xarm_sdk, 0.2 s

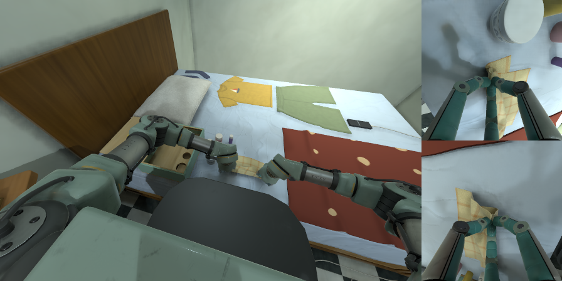R 479 -160 540, 30 -1 -95, -81 52 -26, 0, tips 0 -9 145, 8 5 146, -6 3 146. L 484 40 539, 29 -1 -96, 84 48 25, 0, tips 0 7 146, 6 -6 145, -4 -3 144. Base. Camera 100 20 1213, 62 17 -77, 26 -96 0
right.set_servo_cartesian([479.2, -159.9, 539.5, -164.8, 8.5, -120.4])
right.set_gripper_position(1)
right.move_thumb(0.0, -8.5, 145.5)
right.move_index(8.3, 4.8, 146.0)
right.move_middle(-5.5, 2.7, 145.6)
left.set_servo_cartesian([483.7, 40.2, 539.2, 165.2, 8.5, 117.3])
left.set_gripper_position(0)
left.move_thumb(0.0, 6.8, 146.0)
left.move_index(6.5, -6.1, 144.9)
left.move_middle(-3.7, -2.8, 143.7)
base.move(0.0, 0.0, 0.0)

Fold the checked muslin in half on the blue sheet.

right.set_servo_cartesian([461.1, -155.6, 531.2, -162.9, 9.7, -119.5])
right.set_gripper_position(0)
right.move_thumb(0.0, 2.4, 139.2)
right.move_index(-8.0, -4.2, 135.5)
right.move_middle(9.6, -5.3, 135.1)
left.set_servo_cartesian([456.4, 41.1, 525.2, 163.5, 9.8, 117.0])
left.move_thumb(0.0, -4.9, 139.7)
left.move_index(-5.0, 2.8, 136.9)
left.move_middle(7.3, 4.3, 136.5)
base.move(0.1, 0.2, 0.0)
